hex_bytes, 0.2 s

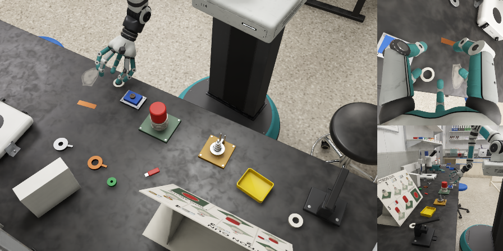R -302 1069 923, -46 70 -55, -59 22 77, 92, tips 0 -54 147, 51 -17 147, 32 44 146, -31 44 146, -51 -17 146. Base. Camera 1153, -1 84 54, 100 1 0

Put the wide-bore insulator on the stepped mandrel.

78982E89B8008008006A3800800800800800800800800800800800800800800800800800800
